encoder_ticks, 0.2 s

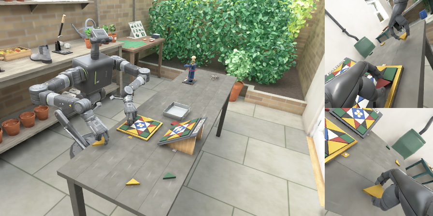R joints 105 76 -95 88 82 -55 15, 560 -481 48, 0 0 -100, 100 0 0, 36, tips 15 22 124, 24 69 125, 6 77 125, -10 43 56, -22 42 51. L joints 95 -2 -95 81 36 -48 65, 558 -224 30, 27 -23 -94, -71 60 -35, 22, tips 15 -27 124, 24 -63 126, 6 -64 125, -10 -43 56, -22 -41 51. Torso joints 182. Base. Camera 1301 -1179 823, -41 77 -48, 86 50 7
3242,2915,971,3054,2982,1425,2217,36,15,22,124,24,69,125,6,77,125,-10,43,56,-22,42,51,3127,2029,971,2970,2455,1498,2789,22,15,-27,124,24,-63,126,6,-64,125,-10,-43,56,-22,-41,51,182,0,0,2048

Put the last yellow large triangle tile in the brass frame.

3241,2914,971,3052,2983,1426,2216,21,16,37,121,23,62,124,6,70,123,-10,43,56,-21,42,51,3108,2028,986,2966,2443,1492,2775,8,15,-28,124,24,-62,125,6,-63,125,-10,-43,55,-21,-41,51,183,0,0,2048
